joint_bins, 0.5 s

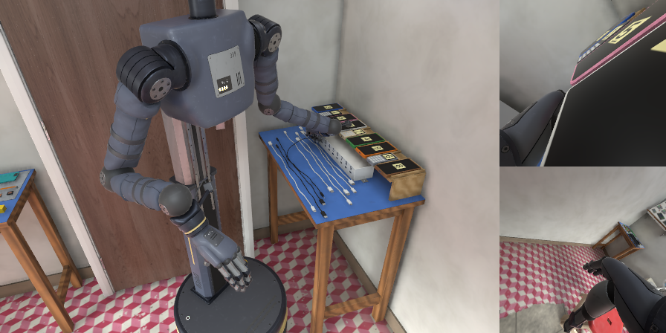R joints -28 13 17 131 29 -71 -14, 338 -302 179, 0 0 -100, 99 17 0, 96, tips 15 -12 123, 21 106 124, 4 106 125, -13 107 122, -28 104 102. L joints -17 22 35 66 -23 -91 119, 48 650 20, -30 17 -94, 82 -45 -35, 0, tips 11 -41 103, 18 -61 108, 7 -45 63, -10 -43 56, -22 -42 51. Torso joints 897. Base. Camera 752 -673 830, -55 64 -54, 78 62 -5

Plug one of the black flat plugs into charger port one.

127 128 129 128 130 129 127 255 128 128 128 128 128 128 128 128 128 128 128 128 128 128 128 123 124 129 137 128 126 128 0 119 148 142 122 103 147 128 128 128 128 128 128 128 128 128 128 128 128 128
